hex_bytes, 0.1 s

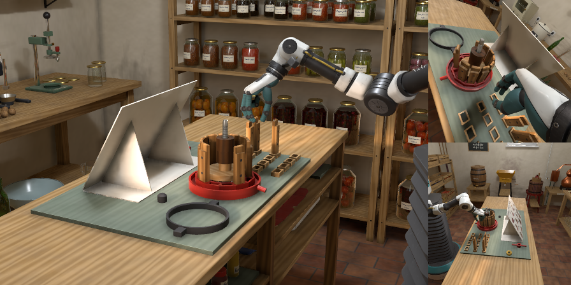R 134 452 1751, 2 99 -13, -99 0 -17, 16, tips 15 32 124, 24 62 125, 6 62 125, -10 41 64, -22 40 57. Base. Camera 639, 0 29 96, 100 0 0

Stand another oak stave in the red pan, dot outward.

6F47767DF7CD846902D6D8008008008008008008008008007FE7FE80C800800800800800800
